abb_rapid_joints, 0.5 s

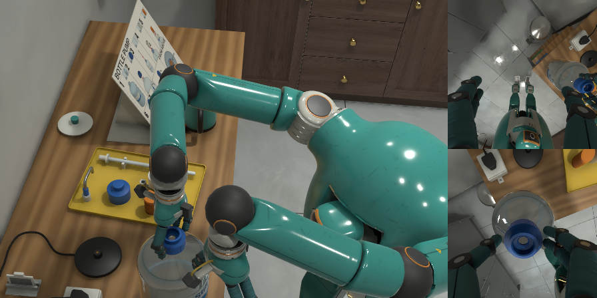R joints 99 67 -68 101 105 -98 -150, 452 -210 290, 0 1 -100, -89 -45 0, 68, tips 0 -43 145, 12 42 146, -12 42 146. L joints 125 31 -74 50 -69 111 -39, 506 32 442, 0 0 -100, 0 -100 0, 126, tips 0 75 145, 12 -74 147, -12 -74 147. Torso joints 483. Base. Camera 872 440 1364, -45 -53 -72, -79 62 4
T_ROB_R: MoveAbsJ [98.6,67.1,-68.1,100.6,105.1,-97.6,-150.1], vmax, fine, tool0;
T_ROB_R: g_MoveTo 67.6;
T_ROB_R: Set_thumb [0.0,-42.9,145.1];
T_ROB_R: Set_index [11.5,41.8,146.3];
T_ROB_R: Set_middle [-11.5,41.9,146.3];
T_ROB_L: MoveAbsJ [124.5,31.4,-74.0,50.4,-69.4,110.5,-39.3], vmax, fine, tool0;
T_ROB_L: g_MoveTo 126.1;
T_ROB_L: Set_thumb [0.0,75.1,145.4];
T_ROB_L: Set_index [11.5,-74.0,146.6];
T_ROB_L: Set_middle [-11.5,-74.0,146.6];
Set_torso [482.5];
Set_base [0.0,0.0,0.0];

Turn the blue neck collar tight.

T_ROB_R: MoveAbsJ [98.3,66.8,-67.6,100.6,104.6,-98.0,-155.0], vmax, fine, tool0;
T_ROB_R: g_MoveTo 58.5;
T_ROB_R: Set_thumb [0.0,-37.8,145.1];
T_ROB_R: Set_index [11.5,36.8,146.2];
T_ROB_R: Set_middle [-11.5,36.9,146.3];
Set_base [-0.1,0.1,0.0];
